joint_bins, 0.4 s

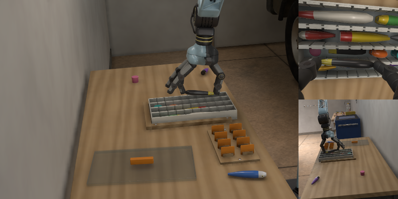R joints -24 77 -45 131 -58 -48 86, 473 -165 84, 10 -5 -99, 92 -38 12, 104, tips 0 -66 176, 30 112 166, 0 61 178, -30 113 166. Torso joints 811. Camera 1319 1209 723, -39 -84 -38, -89 45 -7

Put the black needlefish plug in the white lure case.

128 130 128 127 129 128 128 149 128 128 128 128 128 128 128 128 128 128 128 128 127
